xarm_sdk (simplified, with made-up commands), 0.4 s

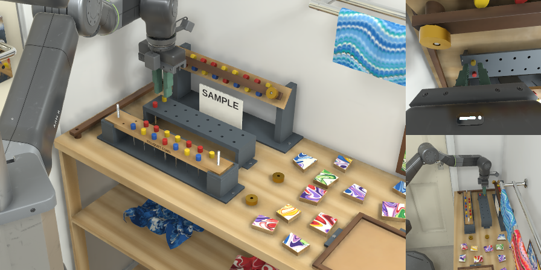R 564 -508 91, 0 0 -100, -90 -43 0, 20. Camera -747 37 944, 73 -37 -57, -44 -90 1
arm.set_servo_cartesian([564.4, -507.9, 91.2, -180.0, 0.1, -64.6])
arm.set_gripper_position(151)

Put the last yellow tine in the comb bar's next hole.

arm.set_servo_cartesian([566.5, -510.4, 71.9, -179.9, -0.1, -64.6])
